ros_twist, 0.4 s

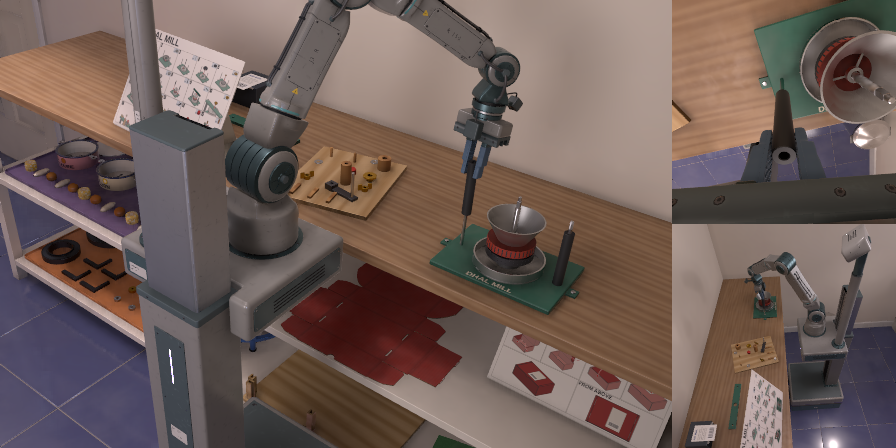R 421 -276 205, -17 3 -98, -18 -98 0, 21. Base. Camera -875 -844 929, 69 49 -53, 60 -80 4

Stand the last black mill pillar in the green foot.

twist: {linear: {x: 0.001, y: 0.001, z: -0.134}, angular: {x: 0.00, y: 0.00, z: 0.00}}
gripper: {position: 0.000}
cmd_vel: {linear: {x: 0.000, y: 0.000}, angular: {z: 0.000}}
